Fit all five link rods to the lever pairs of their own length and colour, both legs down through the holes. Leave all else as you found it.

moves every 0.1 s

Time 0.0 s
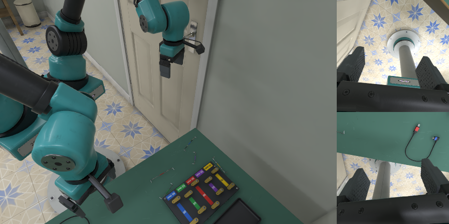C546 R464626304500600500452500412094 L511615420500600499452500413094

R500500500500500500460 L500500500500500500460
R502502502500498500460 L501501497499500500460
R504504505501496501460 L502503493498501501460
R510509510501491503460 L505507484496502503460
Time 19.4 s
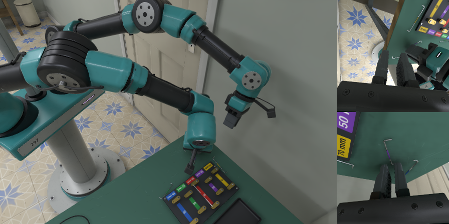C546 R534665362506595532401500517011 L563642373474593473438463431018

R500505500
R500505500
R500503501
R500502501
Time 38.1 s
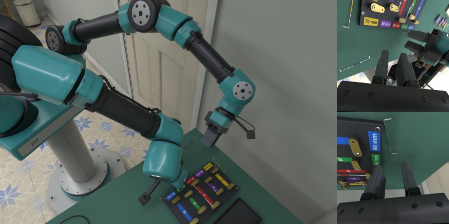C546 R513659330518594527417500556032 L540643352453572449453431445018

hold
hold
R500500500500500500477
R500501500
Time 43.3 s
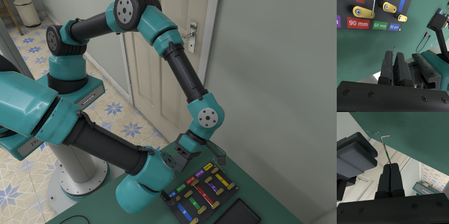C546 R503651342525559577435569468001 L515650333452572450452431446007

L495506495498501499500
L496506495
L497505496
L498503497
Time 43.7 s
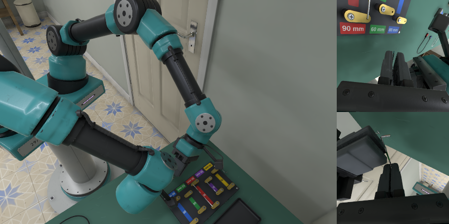C546 R503651342525559577435569468001 L513653331453571449450430449007

L498502499
hold
L500500500
L500500499500500500493
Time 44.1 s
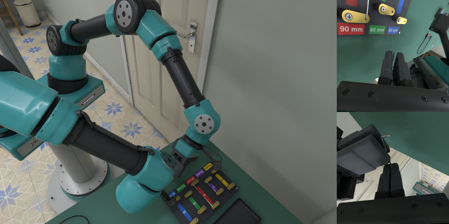C546 R503651342525559577435569468001 L513653330453571449450430449007

hold
L500500500
hold
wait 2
R500500500500500499512
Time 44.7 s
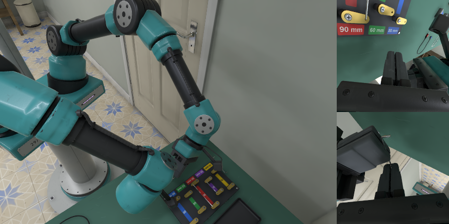C546 R503651342525559577435569468001 L513653330453571449450430449001

hold
hold
hold
R500499499
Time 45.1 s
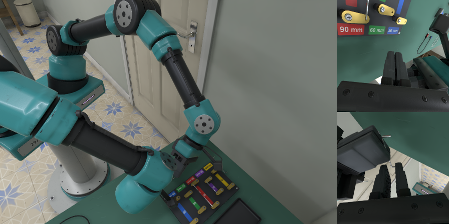C546 R503651342526559577435569468013 L513653330453571449450430449001

R499497497
R497495493
R496492489
R493489485499500500506 L501500499501500499500
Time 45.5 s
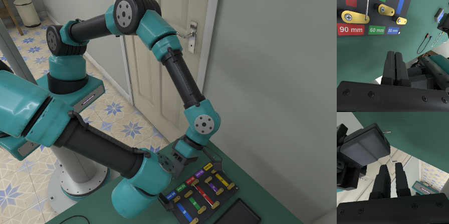C546 R502648339526559577435569468013 L513653330453571449450430449001

R489488483497500498500 L503500496502500496500
R483488480494500496500 L506501492504500493500
R477488477491500494500 L510502487506501488500
R471486475488500492500 L514502482509501483500
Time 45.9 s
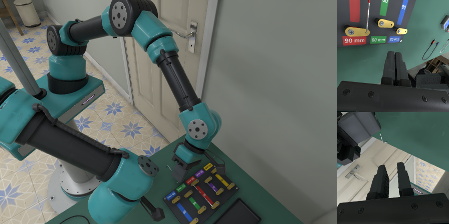C546 R493642329531565570440570461019 L516654326463581455440442444001

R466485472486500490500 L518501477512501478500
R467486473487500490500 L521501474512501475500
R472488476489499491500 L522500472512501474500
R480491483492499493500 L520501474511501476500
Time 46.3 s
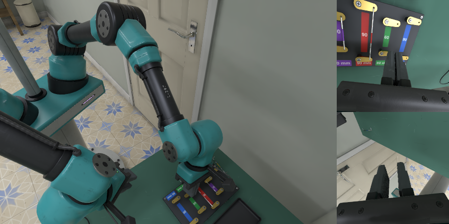C546 R480636318540571557451570448019 L525654315495596471425477438001

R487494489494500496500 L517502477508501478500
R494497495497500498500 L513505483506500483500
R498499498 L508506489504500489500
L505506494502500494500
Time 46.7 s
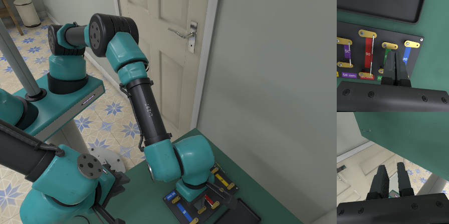C546 R477635315543572554453569445019 L530656308515597479422499438001

L503504498
L500503499500500499500
hold
hold
hold
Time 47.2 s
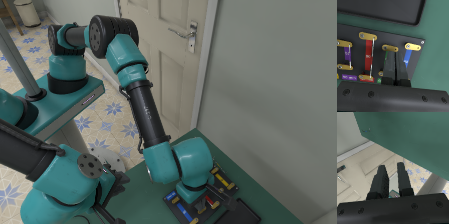C546 R477635315543572555453569445019 L530657308516596479422500438001

L500500500501500500500
L500501500503500500500
L501501500505500501500
L501501500507500501500
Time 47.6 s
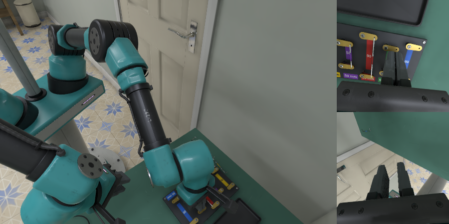C546 R477635315543572555453569445019 L530657308516597483422502438001

L500500499508500501500
L499500499508500502500
L500500500506500501500
L500501500503500500500
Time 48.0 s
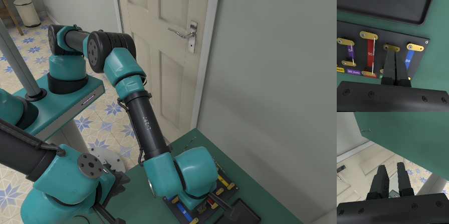C546 R477635316543572555453569445019 L530657308514599494422507438001

hold
hold
L500500500501500500500
L500500498
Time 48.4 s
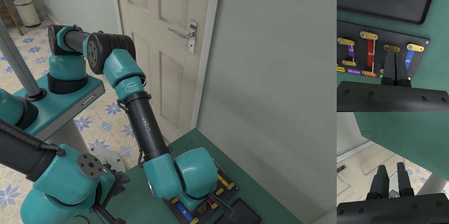C546 R477635315543572555453569445019 L530657308514599496422508438001

L499502496501499499500
L499503496
L499504498
L500504500
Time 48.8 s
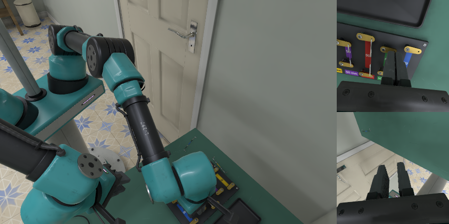C546 R477635316543572555453569445019 L530658306515599496422510438001

L501503500
L501502500
L500502500
L501502500
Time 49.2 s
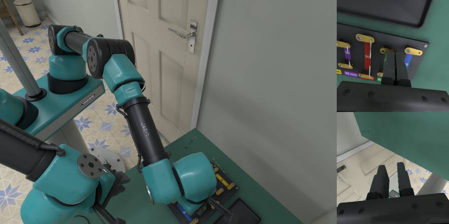C546 R477635315543572555453569445019 L530659306515599496422509438001

hold
hold
L500500500
L499500499
L498500498
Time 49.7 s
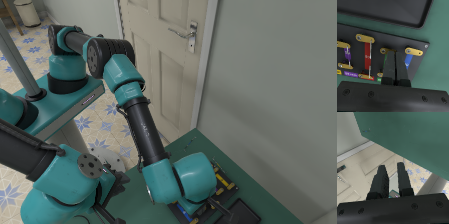C546 R477635316543572555453569445019 L530659306515599496422509438001

L499500498
L502501499
L502501500
L502501501
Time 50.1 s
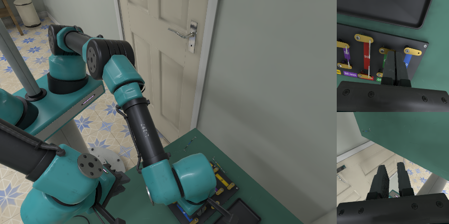C546 R477635315543572555453569445019 L530659306515599497422509438001

hold
L501502500
L501504500
L501505500
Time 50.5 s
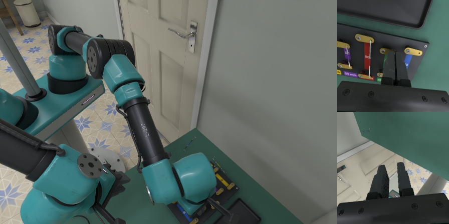C546 R477635316543572555453569445019 L530660306515599496422509438001

L500506500
L500504499
hold
L500501500500500500500
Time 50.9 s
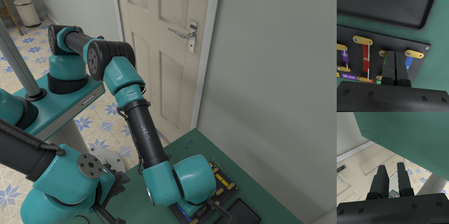C546 R477635316543572555453569445019 L530661306515599497422510438001

hold
hold
L500501500500500500510
L500501500500500500508
hold
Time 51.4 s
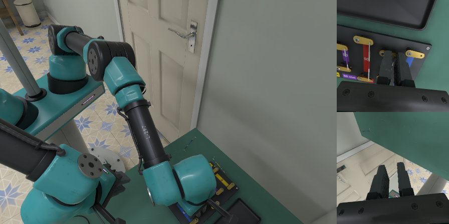C546 R477635316543572555453569445019 L530661306515599497422510438008

hold
L500500499
L500497499
L500494500
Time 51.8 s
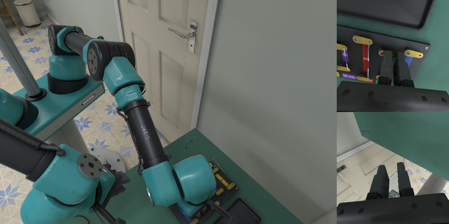C546 R477635315543572555453569445019 L530661306515599497422510438007

L500488500
R501500500 L500486503501500501525
R505501502 L503487510502501502500
R511503505 L508490519503502504500
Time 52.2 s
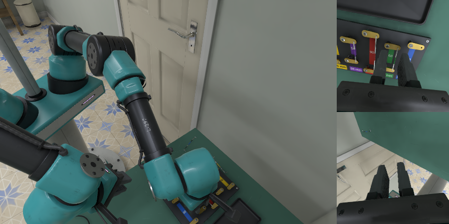C546 R478635316543572555453569445019 L531656308513599498422509439022

R520506509 L513494531505502507500
R529507512 L516498540507503509500
R538510517 L519499547509503509500
R543511519 L519499549510503510500
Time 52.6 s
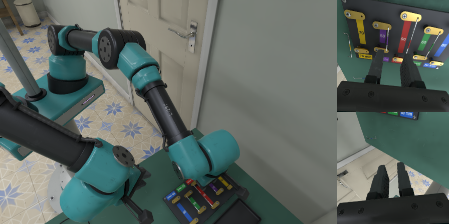C546 R490639321542572555453569445019 L537654325502600508418506443032

R545512520 L520499550510504510500
R544511519 L520499550510504510500
R537510516 L518502544509503509500
R529508512 L514506536507502507500
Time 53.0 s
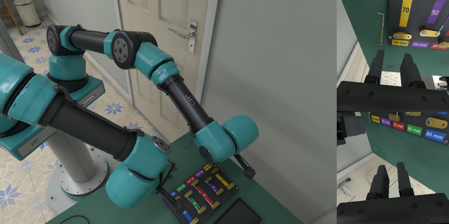C546 R510644330542572555453569445019 L547654348487596523414501448032

R520505508 L510511526506502505500
R511502505 L507513517504501503500
R505501502 L503510508
L501506503
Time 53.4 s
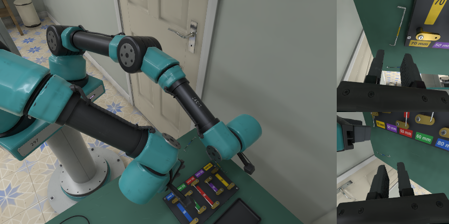C546 R515645332542572555453569445019 L550659354484595528414500449032

hold
L500501500
hold
hold
L500501500500500500476
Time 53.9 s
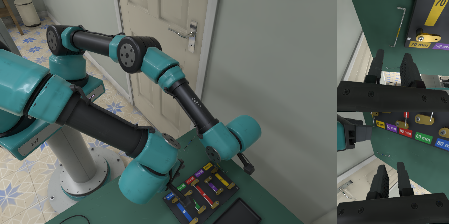C546 R515645332543572554453569445019 L550659354484595528414500449032

hold
L499503501
L499505502
L499506502
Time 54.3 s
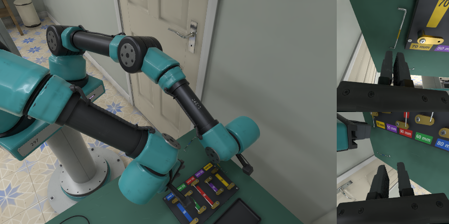C546 R515645332543572554453569445019 L549661355484595528414500449007

L498506502
L498506502
L499505502
L500505501
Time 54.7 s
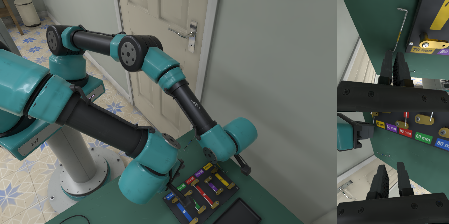C546 R515645332543572554453569445019 L549664356484595528414500449007

L500504501
L500504500
L500504500
L500504500
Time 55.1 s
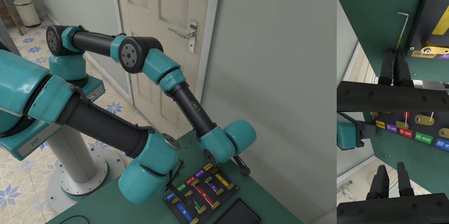C546 R515645332543572554453569445019 L549665356484595528414500449007

hold
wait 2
L500501500500500500493
hold
hold
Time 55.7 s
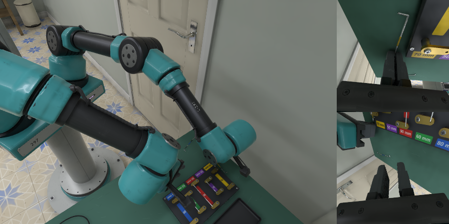C546 R515645332543572554453569445019 L549665356484595528414500449001

hold
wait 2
L500498500
L500494500
L499486500
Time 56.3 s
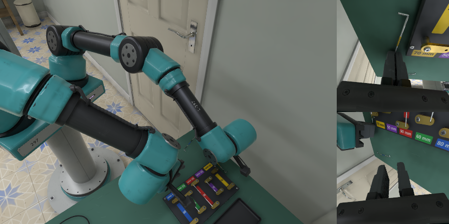C546 R515645332543572554453569445019 L549664356484595528414500449001

L499481500500499501500
R504501503 L496480500500495502500
R510502508 L492484501499491503500
R519505515 L485489501496485508500
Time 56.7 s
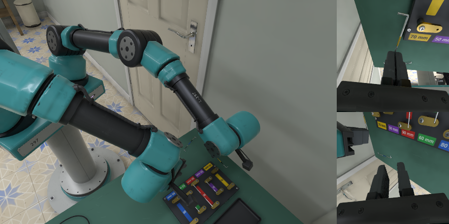C546 R517646333543572555453569445019 L547657356479594526418498443001

R526507520 L479493501493480513500
R530508523 L474494501489476518500
R529507522 L471494500485475522500
R521505517 L472493500482478524500
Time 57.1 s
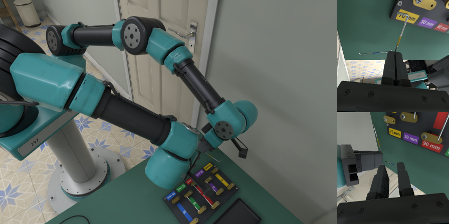C546 R529649343542572555453569445019 L536654356451587499445469422001

R512503510 L473492500480483523500
R506501504 L477493500482488519500
L481494501485493515500
L487496501489497511500
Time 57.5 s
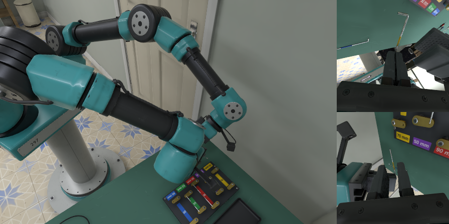C546 R533650345543572554453569445019 L525651356432566468473437427001

L493498501493498507500
L496499500496499504500
hold
hold
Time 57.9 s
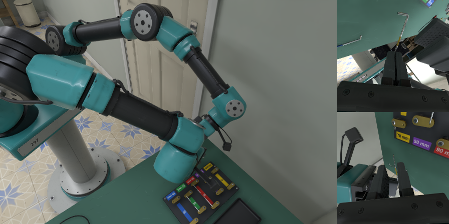C546 R533650345543572554453569445019 L523650356428559463479431431001

hold
R500502501500500500490
R501504502
R502506504
R503508506500500501500
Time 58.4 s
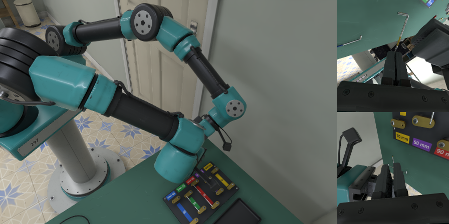C546 R533651346543572554453569445008 L523650356428559463479431431001

R503509506
R503508505
R502506504
R502504504
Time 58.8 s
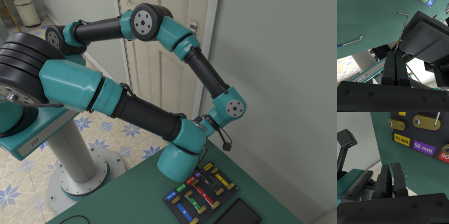C546 R534655349542573554452569445008 L523650356428559463479431431001

R502503502
R501502501
hold
R500500500500499500493
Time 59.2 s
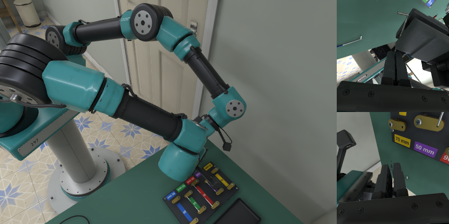C546 R535656349542573554452569445008 L523650356428559463479431431001

hold
hold
hold
hold
hold
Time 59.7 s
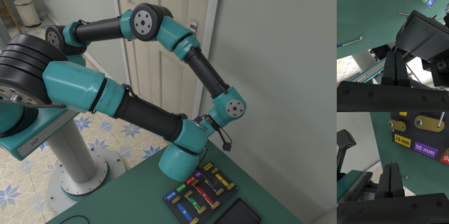C546 R535656349541573555453569445001 L523650356428559463479431431001

L500500500500500500512
hold
hold
hold
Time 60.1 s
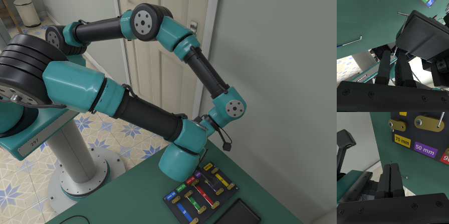C546 R535656349541573555453569445001 L523650356428559463479431431013

L501499501
L503497502
L507495503
L511492505
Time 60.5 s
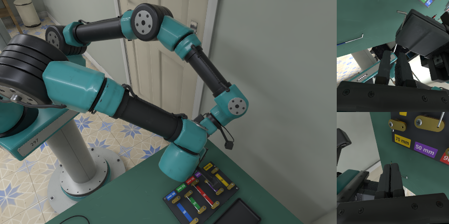C546 R535656349541573555453569445001 L525649357428559463479431431013

L512491509502500498506
L512492511504501494500
L510494515506503488500
L507498519508507482500
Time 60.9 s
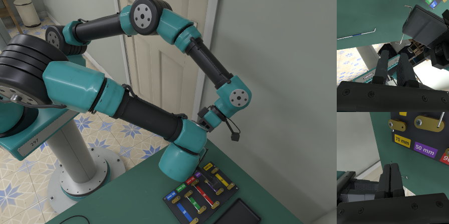C546 R535656349541573555453569445001 L530646362433567468471437428019

L506500523509513477500
L506502526510519473500
R501500499499501501500 L507501527508524470500
R503500497496502502500 L508500527505529468500
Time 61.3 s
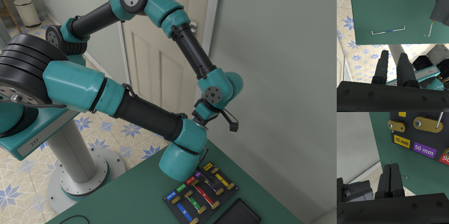C546 R535656349541574553452567444001 L533646375465594495427469438019

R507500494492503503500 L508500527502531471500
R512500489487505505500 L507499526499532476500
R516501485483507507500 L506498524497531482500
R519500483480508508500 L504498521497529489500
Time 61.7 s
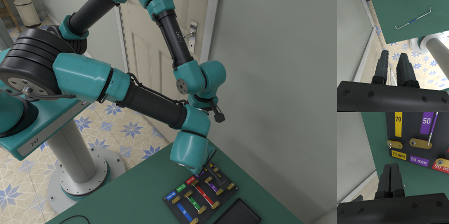C546 R541656343537586534442550436001 L536645385496600501402496480019

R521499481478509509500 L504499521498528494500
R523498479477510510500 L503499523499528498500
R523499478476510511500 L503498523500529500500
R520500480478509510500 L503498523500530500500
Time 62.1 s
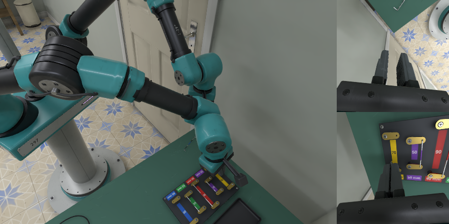C546 R550655334525597498427517434001 L538645395500600500403500524019

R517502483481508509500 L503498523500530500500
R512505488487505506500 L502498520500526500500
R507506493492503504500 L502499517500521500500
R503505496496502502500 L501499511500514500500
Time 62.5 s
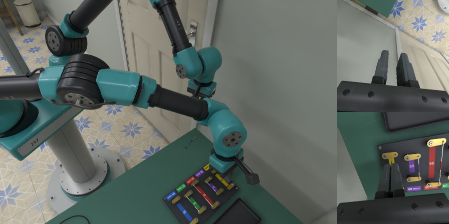C546 R555657329516597481422500437001 L539644403500600500418500557019

R501504499 L501499507500509500500
hold
L500500501500501500500
hold
hold
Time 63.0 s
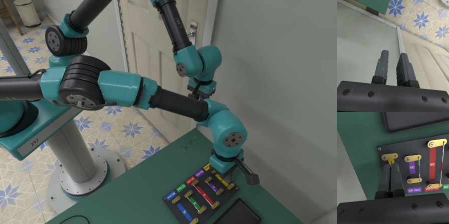C546 R555658329516597480422500438001 L539644405500600500421500562019

R500500500499500499500
R500500500498500499500
R500500500496500498500
R500501501496500496500
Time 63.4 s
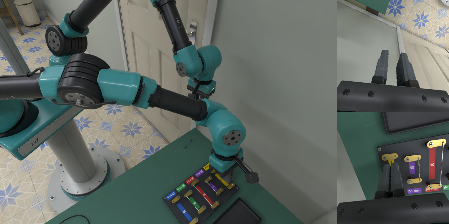C546 R555658329517596477422499438001 L539644405500600500421500562019

R500500501497500497500
R500500500498500498500
hold
R499500500
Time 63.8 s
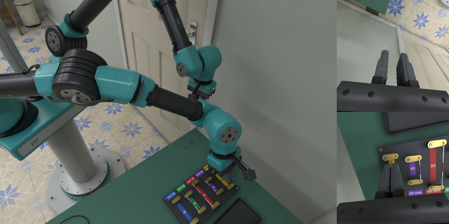C546 R555658330521594474422500438001 L539644405500600500421500562019

hold
hold
hold
R500501498
R499501496
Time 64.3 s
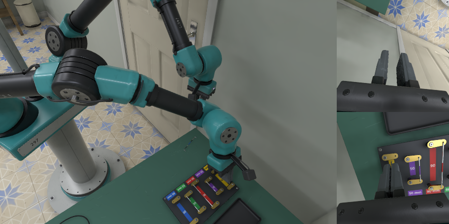C546 R555658329521594474422500438001 L539644405500600500421500562019

R499501495
R499501495
R499503497
R500503498
